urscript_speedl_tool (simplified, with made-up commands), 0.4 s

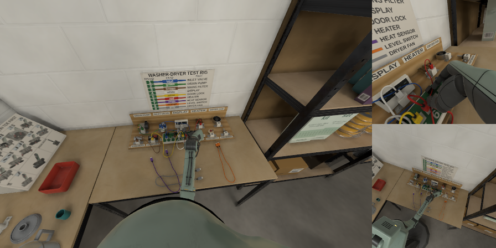R 41 749 626, -39 67 63, 87 4 50, 12, tips 20 35 148, 20 80 150, 8 53 89, -13 48 80. Base. Head -17 46. Camera 1627, 0 72 70, 100 0 0

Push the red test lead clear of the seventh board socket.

speedl(in_tool([0.034, -0.106, -0.104, 0.00, -0.03, -0.78]), a=5)
rq_move(203)
set_thumb([0.000, 0.000, 0.000])
set_index([0.004, -0.015, -0.003])
set_middle([0.000, 0.000, 0.000])
set_ring([0.000, 0.000, 0.000])
set_base([0.000, 0.000, 0.002])
set_head([0.00, 0.00])
